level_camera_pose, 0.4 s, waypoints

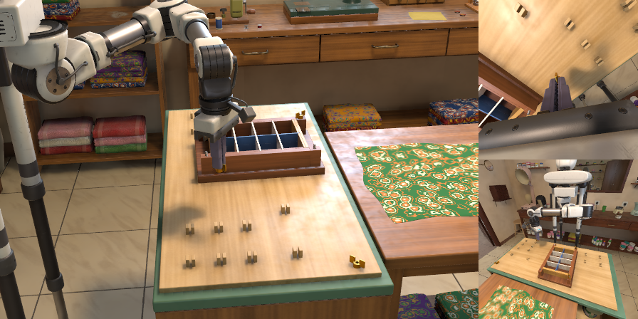R -59 611 1155, 0 100 0, -46 0 -89, 3. Base. Camera 743, -1 46 89, 100 2 0
R485653539500600500454500411003 B500500500

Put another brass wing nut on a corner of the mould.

R478653567500600501454500411000
